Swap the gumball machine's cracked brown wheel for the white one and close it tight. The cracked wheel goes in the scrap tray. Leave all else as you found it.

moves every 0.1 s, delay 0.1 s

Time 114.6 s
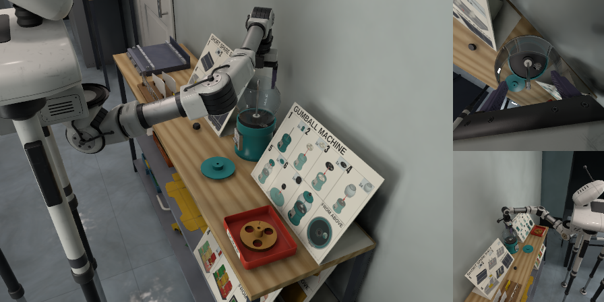C537 R525660551500600500599500484089e492624469

R500506500
R500504500
R500502500
R500502500
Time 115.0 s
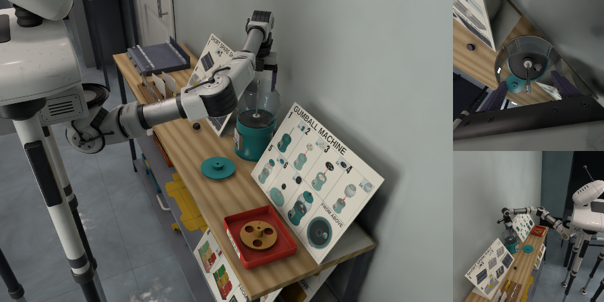C537 R525663551500600500599500484089e493625469

R500503500
R500504500
R500505500
R500507500
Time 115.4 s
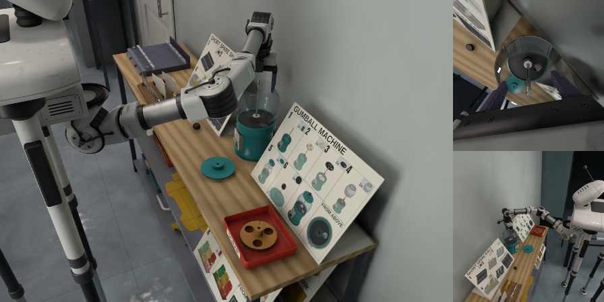C537 R525663550500600501599500484089e493625469

hold
hold
hold
R501501501
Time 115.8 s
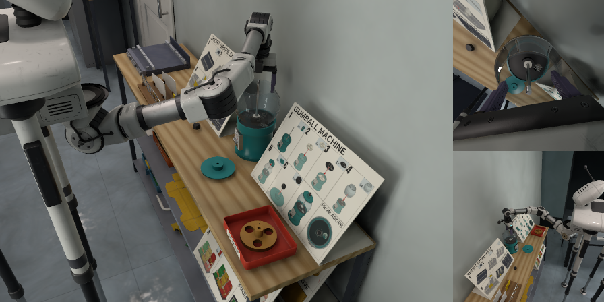C537 R525663550501600501599499484089e493625468

R501496501
R500496500
R498497499
R498500498
